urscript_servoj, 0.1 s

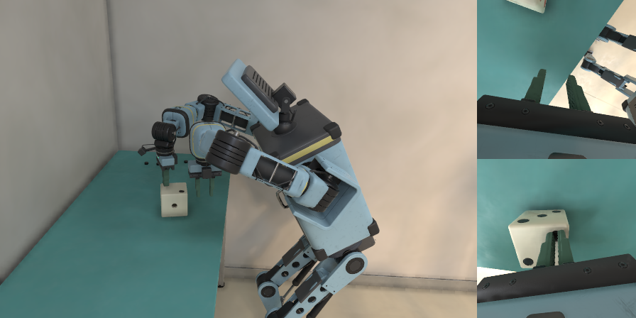R joints 135 30 -103 93 -75 84 47, 535 -138 113, 0 1 -100, 24 -97 -1, 7. L joints 149 16 -105 112 -64 75 4, 393 20 145, -1 0 -100, -99 -11 1, 36. Torso joints 382. Base. Camera 477 1219 786, -15 -91 -39, -99 14 5
servoj([2.3641, 0.5219, -1.8058, 1.6253, -1.3164, 1.4696, 0.8184]) # right
rq_move(238) # right
servoj([2.6018, 0.2859, -1.8399, 1.9463, -1.1185, 1.3055, 0.0658]) # left
rq_move(172) # left
set_torso([0.382])
set_base([0.000, 0.000, 0.0000])

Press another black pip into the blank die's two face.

servoj([2.3446, 0.5202, -1.8139, 1.6236, -1.3315, 1.4533, 0.8181]) # right
rq_move(235) # right
servoj([2.5995, 0.2852, -1.8408, 1.9411, -1.1185, 1.3067, 0.0614]) # left
